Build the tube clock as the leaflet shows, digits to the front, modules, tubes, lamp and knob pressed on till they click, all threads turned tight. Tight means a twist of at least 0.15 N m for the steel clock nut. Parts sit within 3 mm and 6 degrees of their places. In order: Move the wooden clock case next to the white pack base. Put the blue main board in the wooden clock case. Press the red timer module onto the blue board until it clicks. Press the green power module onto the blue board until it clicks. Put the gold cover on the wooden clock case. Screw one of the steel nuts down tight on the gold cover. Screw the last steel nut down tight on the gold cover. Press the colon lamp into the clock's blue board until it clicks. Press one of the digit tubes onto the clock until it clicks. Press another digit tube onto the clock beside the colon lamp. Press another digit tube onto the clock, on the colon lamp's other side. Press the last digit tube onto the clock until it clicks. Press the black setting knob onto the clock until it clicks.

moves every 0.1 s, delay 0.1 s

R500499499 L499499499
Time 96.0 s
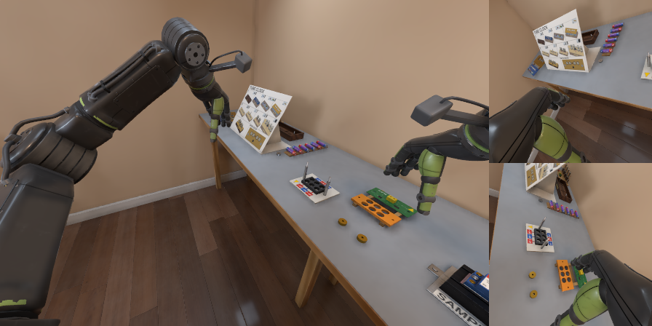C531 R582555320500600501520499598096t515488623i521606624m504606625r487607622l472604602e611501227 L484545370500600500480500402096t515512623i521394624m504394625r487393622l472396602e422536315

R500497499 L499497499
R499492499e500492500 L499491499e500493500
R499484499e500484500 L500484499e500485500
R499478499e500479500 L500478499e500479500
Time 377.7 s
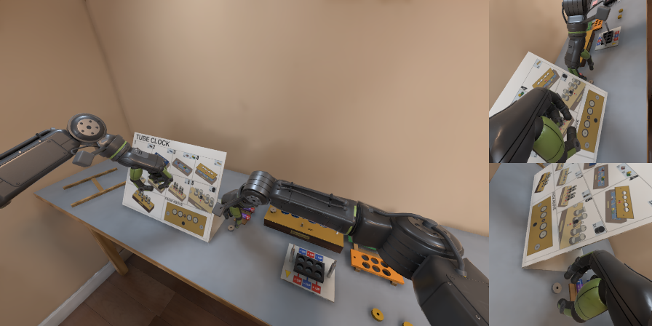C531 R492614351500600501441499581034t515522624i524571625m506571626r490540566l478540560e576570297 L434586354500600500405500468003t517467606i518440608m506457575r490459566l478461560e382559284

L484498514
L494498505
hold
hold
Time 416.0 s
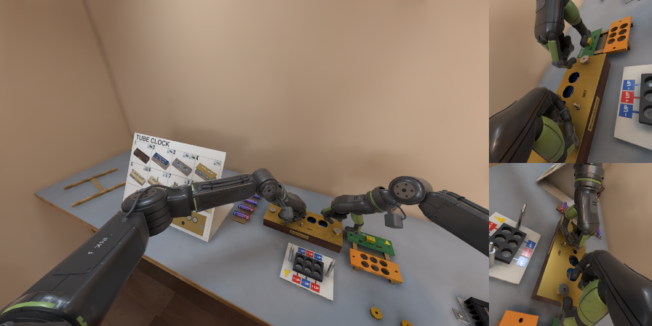C531 R576615345500600501421499561019t516523606i517570607m506544575r490540567l479539560e624570263 L542624356503600501406503466000t518460601i520445602m507456572r490459564l479460558e447575322

Rt500501499i500496499m500500498r500500498l500500498
Rt501500500i500499500m500500499r500500499l500500499
Rt500504499i500497499m500500497r500500498l500500498
Rt501501501i500502501m500500501r500500501l500500501
hold
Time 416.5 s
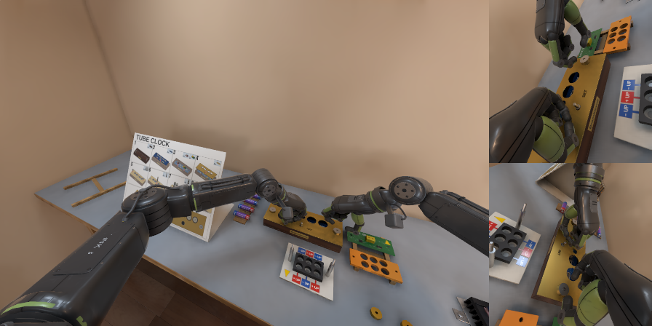C531 R576615345500600501421499561017t517524606i517568607m506544573r490540565l478539559e624570262 L542624356503600501406503466000t518460601i520445602m507456572r490459564l479460558e447575322

Rt500499501
hold
hold
R499506500t500501500i500499500
R499513500499499501500
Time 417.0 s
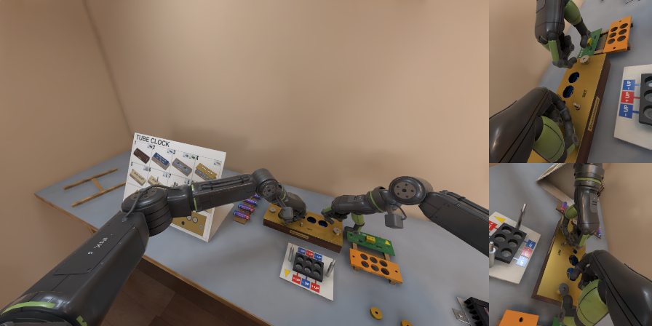C531 R576615345500600501421499561017t517524607i517569608m506544574r490540566l478539560e624570262 L542624356503600501406503466000t518460601i520445602m507456572r490459564l479460558e447575322

R500515501
R500512501500500500500
R499507501
hold
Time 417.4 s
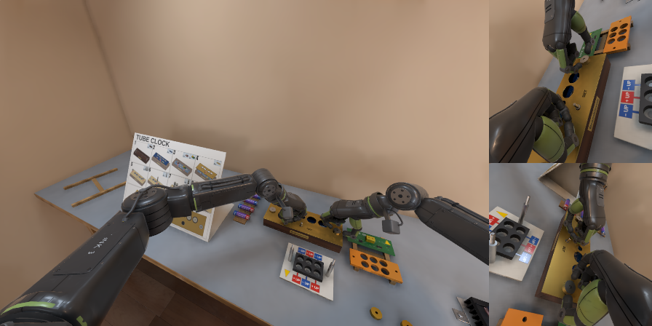C531 R576620344499600501420499560016t517525607i517568608m506544574r490540566l478540560e623572262 L542624356503600501406503466000t518460601i520445602m507456572r490459564l479460558e447575322

hold
hold
R500501501e501495500
R500502501e501497499
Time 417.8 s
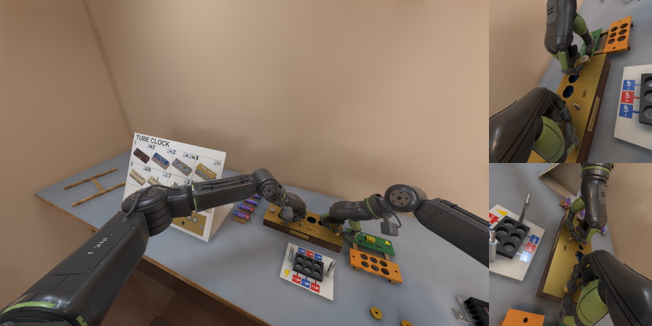C531 R576621344500600501420499560016t517525607i517568608m506544574r490540566l478539560e623573262 L542624356503600501406503466000t518460601i520445602m507456572r490459564l479460558e447575322

R500502501
R500502501
R500502501
R500500501
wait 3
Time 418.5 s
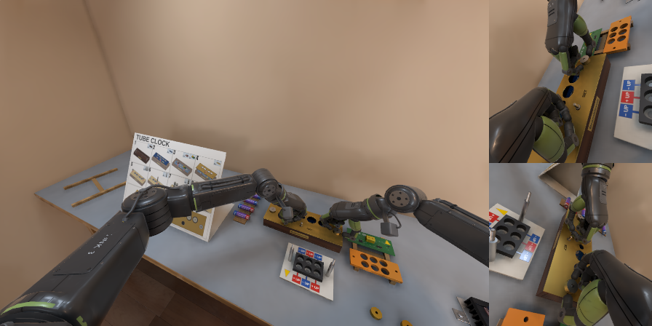C531 R576621345500600501420499560015t517526607i517568608m506544574r490540566l478539560e623572262 L542624356503600501406503466000t518460601i520445602m507456572r490459564l479460558e447575322

Ri499501501
hold
Rt500504500i500495501
Rt501505500i501495500
R499500500i501495500
Rt500503500i501494500
Rt500499500
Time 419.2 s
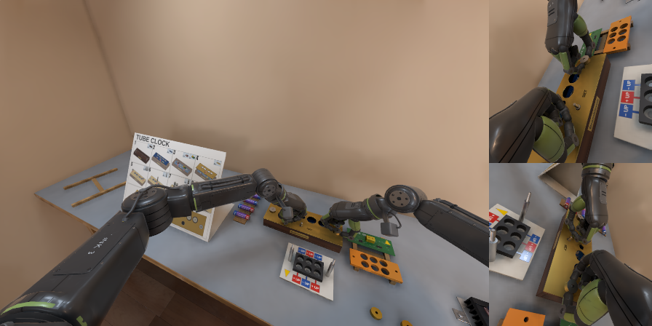C531 R576621344500600501420499560009t518530607i518564608m506543574r490540566l478539560e623572262 L542624356503600501406503466000t518460601i520445602m507456572r490459564l479460558e447575322

Rt500499499i500498499
Rt501504497i501495496m500500497r500500497l501500498
Rt501509496i502492495
R500500501t501509496i502491495m500500497r500500497l501500497
Rt501510496i502489495m500500497r500500497
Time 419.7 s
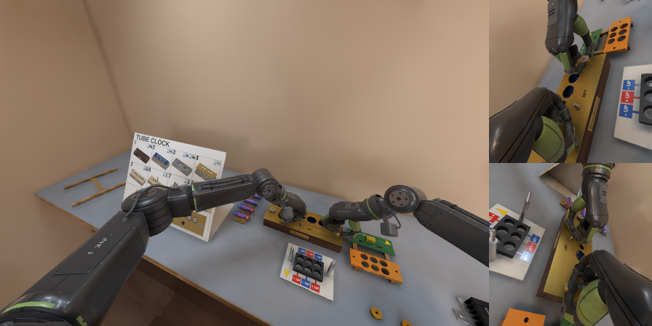C531 R576621344500600501420499560007t518531605i519561607m506544572r490540564l479540558e623572262 L542624356503600501406503466000t518460601i520445602m507456572r490459564l479460558e447575322

Rm500500497r500500497l501500498
Rm500500497r500500497l500500498
Ri501489495m500500497r500500497l500500498
Rm500500497l500500498
Rm500500497r500501497l500501498
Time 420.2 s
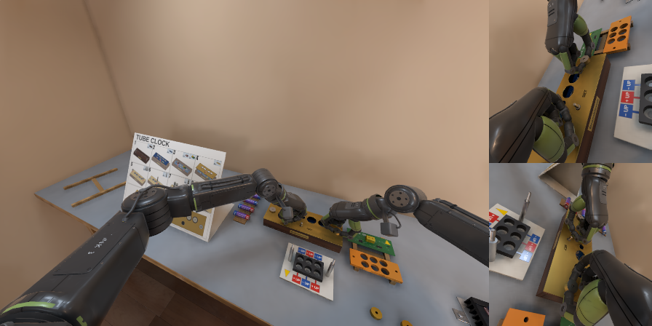C531 R576621344500600501420499560006t518532606i519561607m506544568r490540560l479540555e623572262 L542624356503600501406503466000t518460601i520445602m507456572r490459564l479460558e447575322

R500499501
Rm500500497l500501498
hold
Rm500501498r500501499l500501498
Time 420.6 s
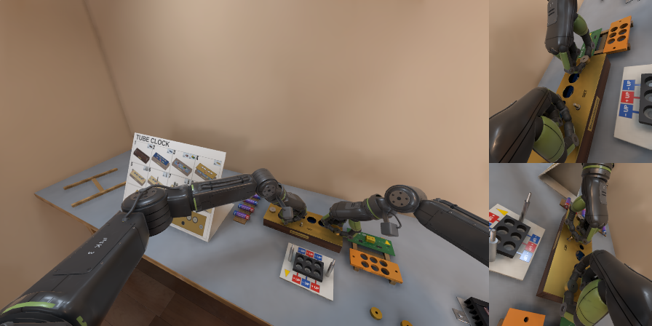C531 R576621344500600501420499560006t518532606i518561608m506544565r490541558l478541553e623572262 L542624356503600501406503466000t518460601i520445602m507456572r490459564l479460558e447575322

hold
Rt501507497i502491496
Rt500503499i500496499l500500501
Rt500499500i500501500m500499501r500499501l500499501
R499500501500494500500t500497500i499503499
R499500501500487500500t500495501i500504499
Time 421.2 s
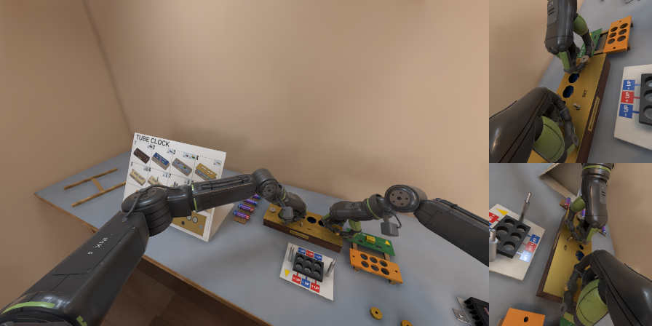C531 R576621344500600501420499559008t518531607i518563608m506544563r491541557l478541552e623572262 L542624356503600502406503466000t518460601i520445602m507456572r490459564l479460558e447575322

R499500501499484500500t499494499i499506499m500499504r500500503l501499502
R499500501499485500500t499497500i499504500m500500506r500500504l501498503
R499500501500490500500m500500508l501499505
Rm500500506r499501504
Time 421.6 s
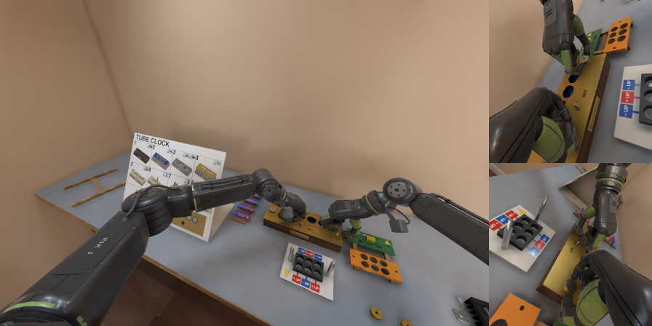C531 R576621345499600501409499541016t517525606i517568607m506543568r491540561l479539554e621573266 L542624356503600501406503466000t518460601i520445602m507456572r490459564l479460558e447575322

Rm500500505r499501504l500499503
Rl500500502
Rr500500502l500500502
Rr500499501
Rt501505500i501496500r500499501
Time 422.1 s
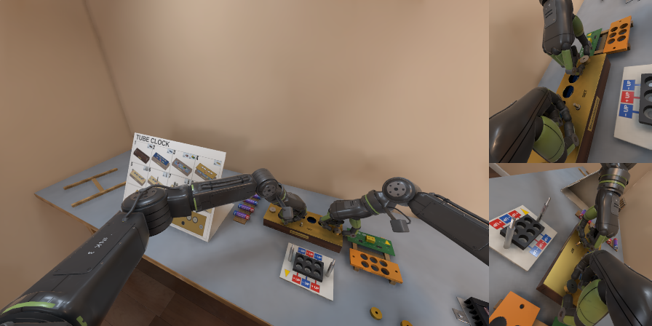C531 R576621345499600501408499539015t517526607i517568607m506543574r490541565l478539559e620573267 L542624356503600501406503466000t518460601i520445602m507456572r490459564l479460558e447575322

R499501501i501495500
R500502501
Rt500502500i500495500
Rt499497500i500495501
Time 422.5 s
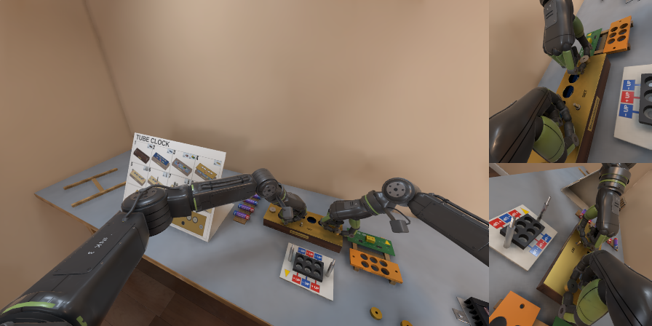C531 R576621345499600501408499539009t518530607i518564608m506543574r490540566l478539559e620573267 L542624356503600501406503466000t518460601i520445602m507456572r490459564l479460558e447575322

Rt499499499i500498499
Rt501508496i502492496m500500498r500500498l500500499
Rt502517492i503486490m500500497r500500497l501500497
Rt502519491i504483489m500500497
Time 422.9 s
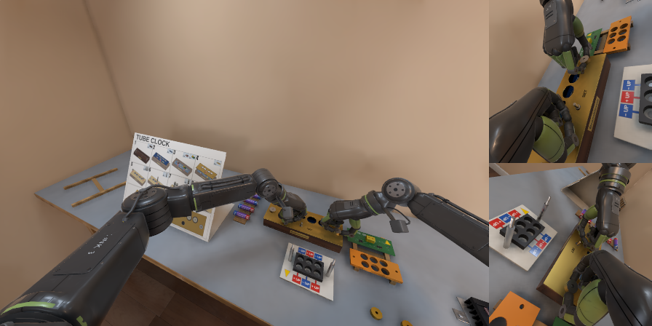C531 R576621345499600501408499539007t518530606i518562607m506543573r490540565l478539559e620573267 L542624356503600501406503466000t518460601i520445602m507456572r490459564l479460558e447575322

Ri504481489m500500497r500500497
Rt502518492i504482491m500500497r500500497l501501498
Rt502518491m500500497l501501498
Ri504482490m500500497r500500497l500501498
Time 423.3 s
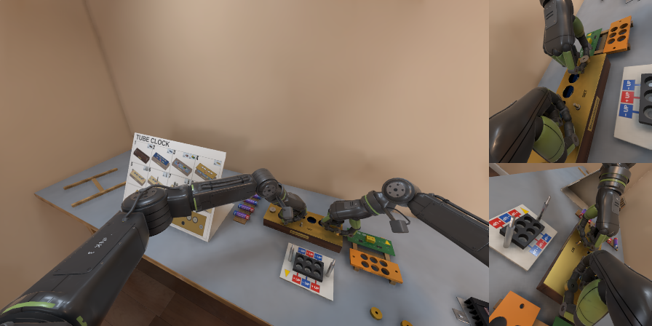C531 R576622345499600501408499539005t518532606i518561607m506543569r490540561l479540555e620573267 L542624356503600501406503466000t518460601i520445602m507456572r490459564l479460558e447575322

R499500500499501499500
R499500500499507499500i504481489m500500497r500501497l500500498
R499499500500514500500
R500499500500518500500m500500497r500501498l500501498
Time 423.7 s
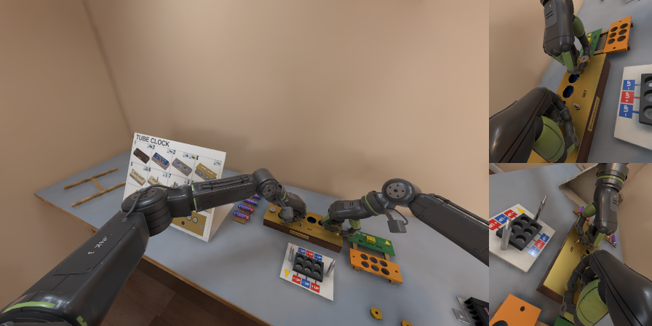C531 R576621344500600500411500546005t518532606i518561607m506543566r490541559l479540553e621573266 L542624356503600501406503466000t518460601i520445602m507456572r490459564l479460558e447575322

R500499500500517500500
R499499500500511500500
Rm500501499r500501499l500501499
hold
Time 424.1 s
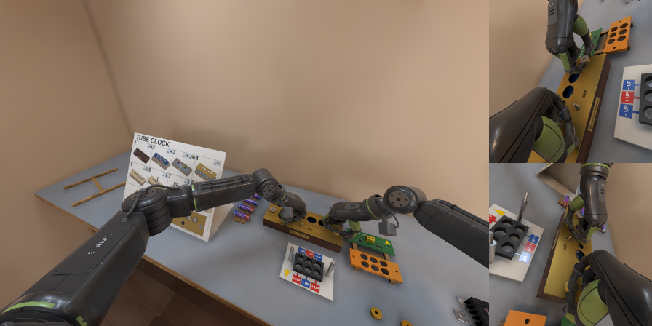C531 R576621344500600500422500563005t515532606i518561607m506543564r490541557l478541552e623572262 L542624356503600501406503466000t518460601i520445602m507456572r490459564l479460558e447575322

hold
R500499501501506500500e503495497
R500499501501512500500
R500499501501514499500
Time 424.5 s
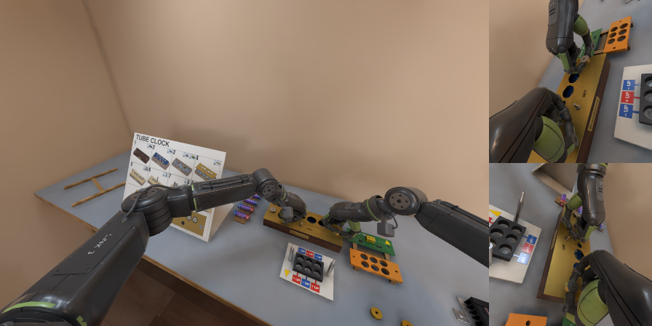C531 R576621344500600501426499568005t515532606i518561607m506544563r490542556l478542551e624571261 L542624356503600501406503466000t518460601i520445602m507456572r490459564l479460558e447575322

R501499501500513500500
R500499501500509500500
hold
hold
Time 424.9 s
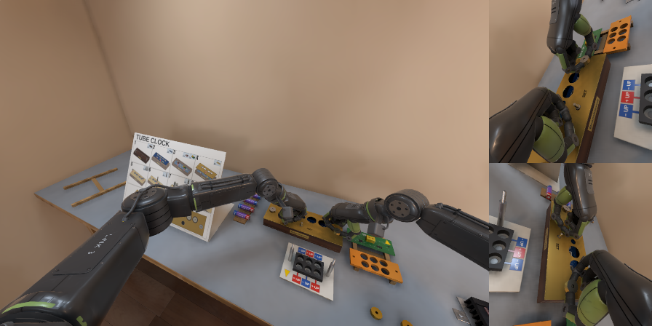C531 R576621344500600501438499578005t515532606i518561607m506544563r490542556l478542551e625570259 L542624356503600501406503466000t518460601i520445602m507456572r490459564l479460558e447575322

hold
R500500501500506500500
R501500501499511500500t505518489m500501500r499501499
R501500501499513500500
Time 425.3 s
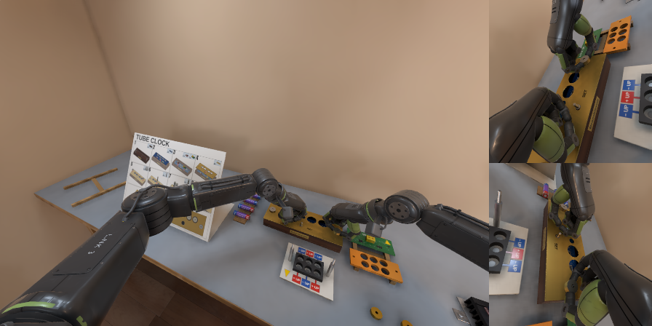C531 R576621344500600501442499582005t515532606i519561607m506544563r490542556l478542551e626570259 L542624356503600501406503466000t518460601i520445602m507456572r490459564l479460558e447575322

R501500501500513500500
R500499501500509500500
Rt506518489i503482490
hold
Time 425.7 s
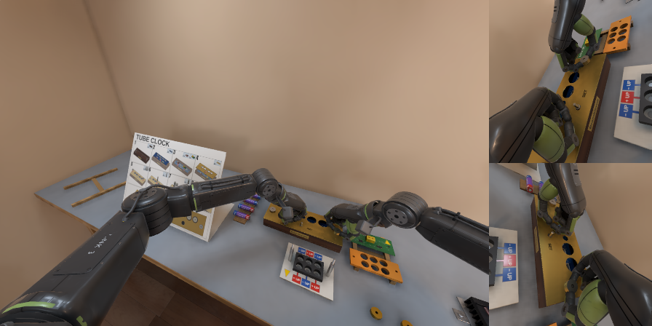C531 R576621344500600501455499589006t515532606i519561607m506545563r489543556l478542551e626570258 L542624356503600501406503466000t518460601i520445602m507456572r490459564l479460558e447575322

hold
R500500501500506500500
R499500501500512500500
R499500501500514499500
R499500501500513499500
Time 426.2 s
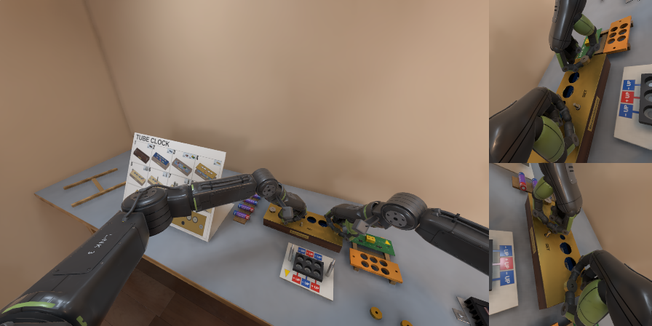C531 R576621344500600501463499593006t516532606i519561607m506545563r489543556l478542551e626570258 L542624356503600502406503466000t518460601i520445602m507456572r490459564l479460558e447575322

R499500501500508500500
hold
hold
R499500501499508499500
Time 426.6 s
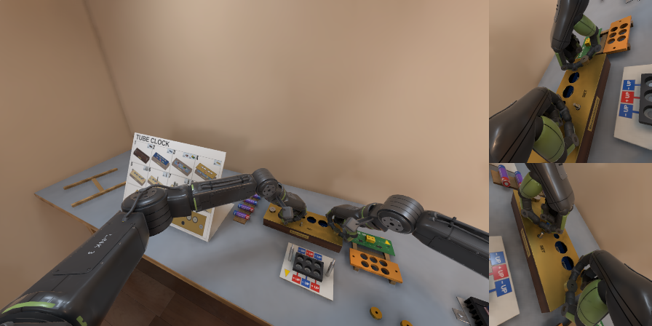C531 R576621344500600501474499597006t516533606i519561607m506545563r489543556l478542551e626570258 L542624356503600502406503466000t518460601i520445602m507456572r490459564l479460558e447575322

R499500501499514499500e498496505
R499500501500510500500
hold
Rt508518489
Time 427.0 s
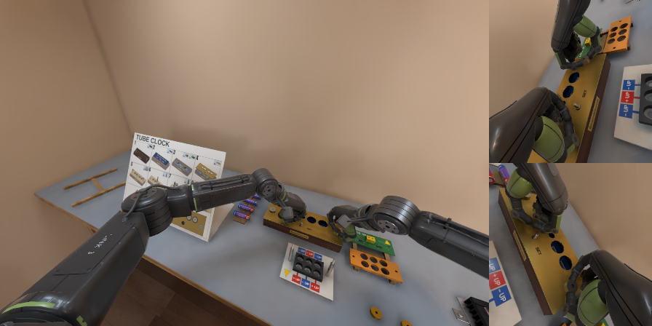C531 R576621344500600501486499599005t514533606i520561607m506545563r489543556l478542551e626569259 L542624356503600502406503466000t518460601i520445602m507456572r490459564l479460558e447575322

hold
hold
R499500501499507499500
R499500501499511499500
R499500501499508500500
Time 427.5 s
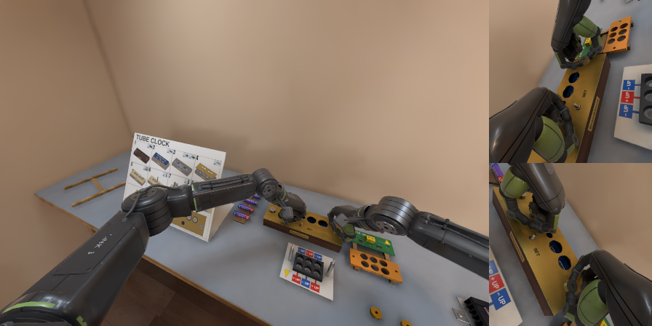C531 R576621344501600501492499600005t515533606i520561607m506545563r489543556l478542551e625569259 L542624356503600502406503466000t518460601i520445602m507456572r490459564l479460558e447575322

hold
Rt508519489
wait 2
R498500501500507500500
R498500501500512500500t509519488
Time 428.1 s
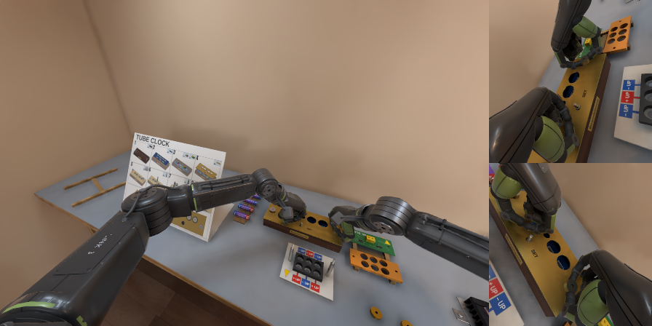C531 R576621344501600500496500600006t515533606i520561607m506545563r489543556l478542551e625570260 L542624356503600502406503466000t518460601i520445602m507456572r490459564l479460558e447575322

R499500501500509500500
hold
hold
Rt506515492i501486493
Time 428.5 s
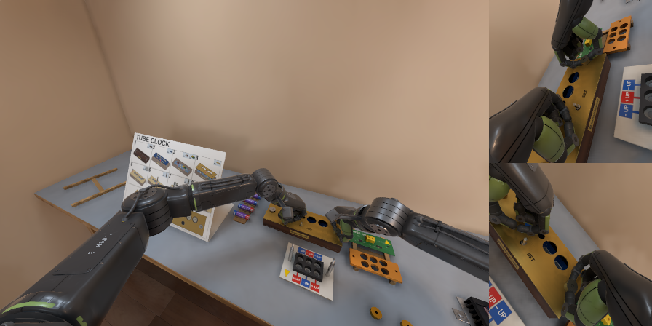C531 R576621344500600501507499600006t516532606i520561607m506545563r489543556l478542551e624570261 L542624356503600502406503466000t518460601i520445602m507456572r490459564l479460558e447575322

Rt502505498i500495498
Rt500499500i500501500
Rt500497500i501502500
Rt500495500i500504500
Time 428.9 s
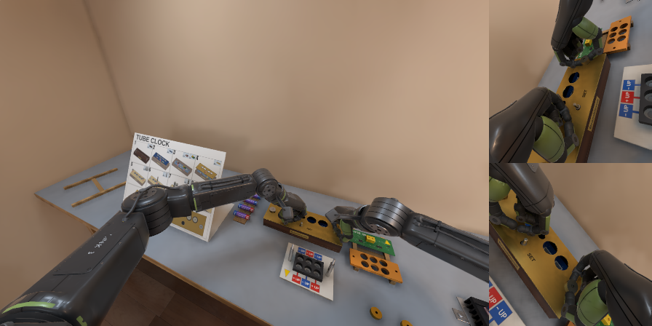C531 R576621344500600501507499600007t515532607i519562608m506545563r489543556l478542551e624570261 L542624356503600502406503466000t518460601i520445602m507456572r490459564l479460558e447575322

Rt501492501i499507500m500499505r500498504l501498503
Rt501492501i498507500m500500506r500499504l500499503
Rt502497500i499504500m500500506r500498507l501498506
Rt501500499i498501500m500500506l500499503
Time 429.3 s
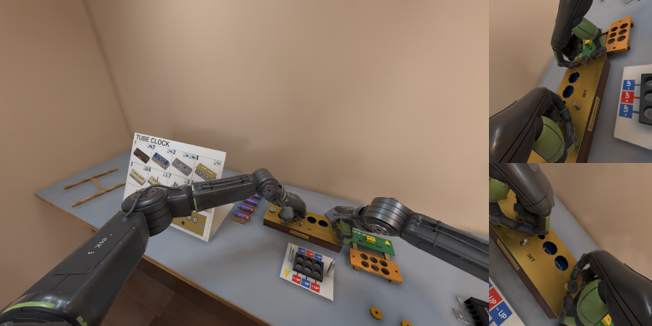C531 R576621344500600500508500600018t516524607i518569608m506544567r490541559l478541553e624570261 L542624356503600501406503466000t518460601i520445602m507456572r490459564l479460558e447575322

Rt501502499i499499500m500499505r500500504l500500502
Rm500499504r500500502l500500502
Rr500500502
hold
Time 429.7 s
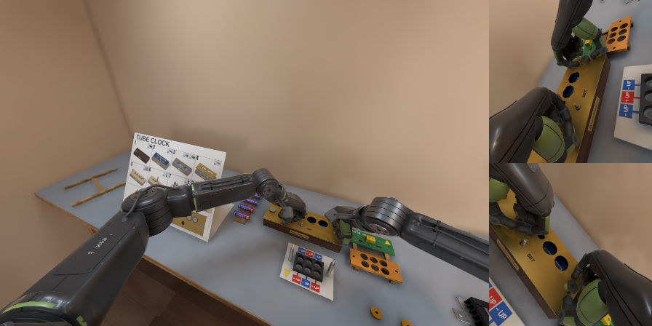C531 R576621344500600500508500600017t517524606i517569608m506544573r490541564l478540557e624570261 L542624356503600501406503466000t518460601i520445602m507456572r490459564l479460558e447575322

Rr500500502l501500501
Rl501500501
hold
hold
Rl500499501
hold
R499501501
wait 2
L494511497
L495498497
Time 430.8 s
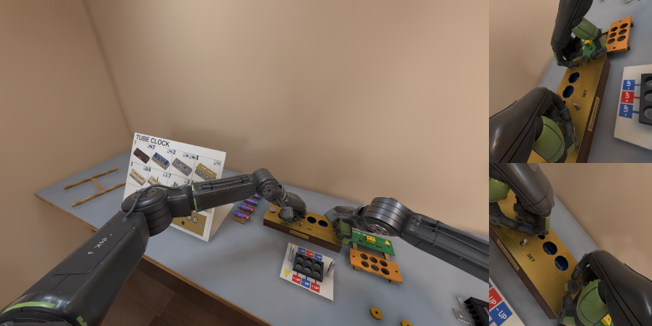C531 R576621344500600501508499600017t517525606i517569607m506544574r490541566l478539560e624570261 L542624356502600501406503466000t518460601i520444602m507456572r490459564l479460558e447575322

L497488498
L498480499i499498502
R499500498 L499483498t499502501i499498501m500500502r500500502l500500502
Ri500502501
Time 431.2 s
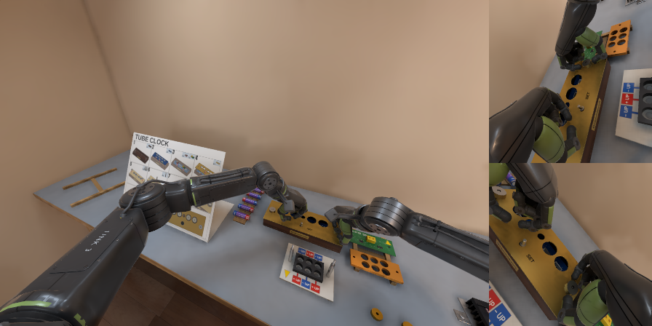C531 R576621344500600500508500600016t517525606i517568607m506544574r490541566l478539560e624570260 L540618355500600500406500466002t518465606i518441608m507456572r490459564l479460558e447572322

L499498499t500501500i500499500
hold
Ri499502501
hold
Lt500501501i499499502m500500501
Ri499502502 Lt500507509i499490512m499499510r500501500
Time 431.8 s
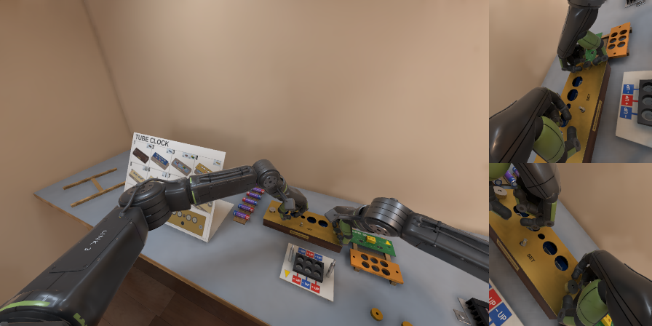C531 R576621343500600500508500600017t517525606i517569607m506544574r490541566l478539560e624570260 L541618355499600500406499466004t518466606i518439608m507456574r490459566l478460560e447571322

Lt500522517i500474517m498486535
Lt501536517i503462514m497458548
Lt499535509i504468505m500443539
Lt498526501i506483500m502457519
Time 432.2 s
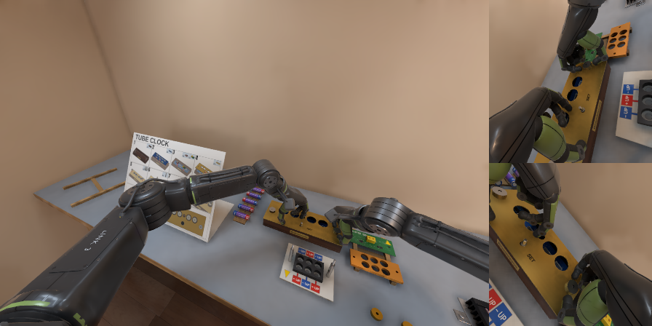C531 R576621343500600501508499600017t517525606i517569608m506544574r490541566l478539560e624570260 L541618355499600500406499466058t518493625i519407626m504434617r490460566l478460560e447571322

Lt497513498i504492498m502475502
Lm501488499
Lm500491499
R500495499 L491496498500498500500t500489501i500512500m500512500
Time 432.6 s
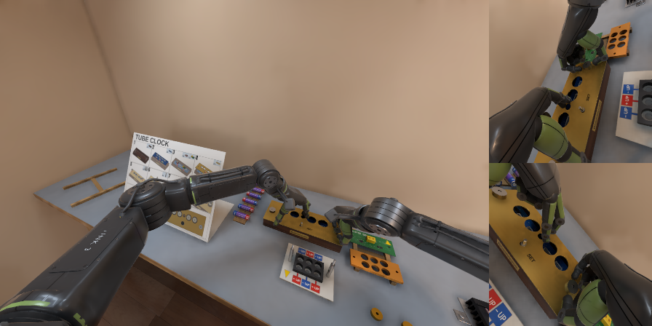C531 R576621343500600501508499600017t517525606i517569608m506544574r490541566l478539560e624570260 L541618355499600500406500466096t515512623i523396625m506396625r490460566l478460560e447571322

R500485498 L478489495500494500500t500484501m500513500
R500476497500498500500 L464481492500489500500t500485501i500511500m500512500
R498474494500496500500i500499499 L455476490500487500500t500488500i501510500m500512500e456485495
R497470489500492500500 L452475489500486500500t499487500i501513500m500512500e455484492
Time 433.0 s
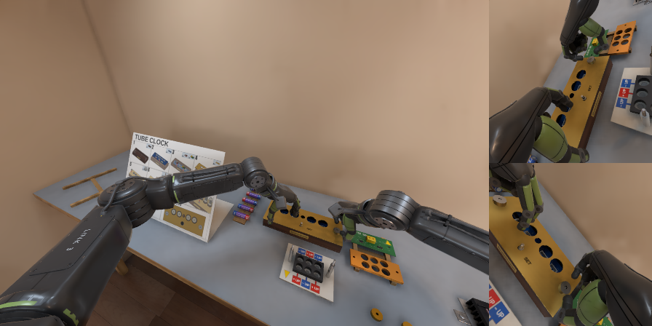C531 R576614342500600500506500600018t517525606i517571609m506544574r490541566l478539560e625568259 L529612352500600500410500456074t515497624i523408625m506408625r490460566l478460560e437569321

R496463484499486500500 L451475489500486500500t500487500i500512500m500512500e457485489
R496457481499483500500 L452475489500486500500t500488500i500511500m500512500
R495454480500483500500 L452475490500485500500t500490500i500512500m500512500
R495459482500484500500 L451475490499485501500t500491500i500512500m500512500
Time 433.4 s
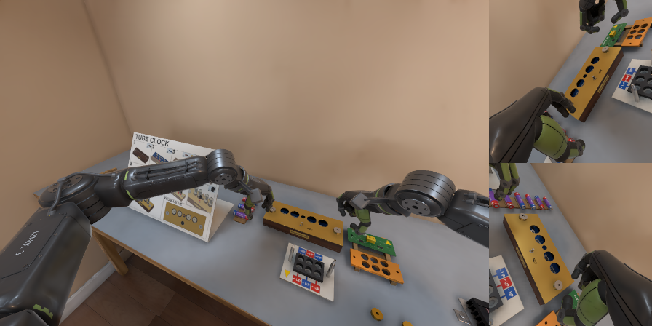C531 R575598335500600500485500599017t517524606i517570608m506544574r490541566l478539560e628562255 L509601348500600501422501437044t515482624i524423626m506423625r490460566l478460560e418562316

R496468486499487500500 L452474489499486501500t500491500i500506500m500505500
R497479491499492500500 L451475490499485500500t500497500i500505500m500505500
R499490496 L451476491499484500500t500497500
R500497499500499500500 L451476492499484501500t500497499i500503499m500503499e468488473
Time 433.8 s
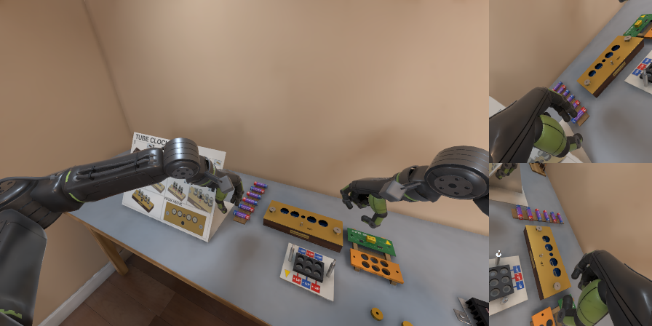C531 R573586330501600500469501595017t517524606i517570608m506544574r490541566l478539560e629557252 L488591343501600501439501421027t515474625i524433626m506433625r490460566l478460560e401558307

L451477493500483501500t501484496i499508498m500508498r500499498l501500498e472487472
R500500499 L450477495500483500500t500493498i499504499m500503499r500499500l501501500
L449479498499484500500t501485495i499508498m500507497r500499498l500500498
L449480500499486501500t499508502i500496501m500496501r500500501l500500501
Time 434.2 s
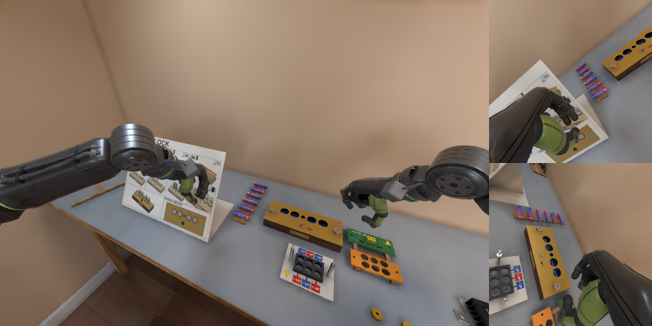C531 R574586330501600500468501595017t517524606i517570608m506544574r490541566l478539560e630557252 L466581341501600501461501408010t516464622i523439624m506439624r490459565l479461559e388554294

L449481502500487501500l500500501
L449482504500487500500
L449483505500487500500
L448484507500487501500
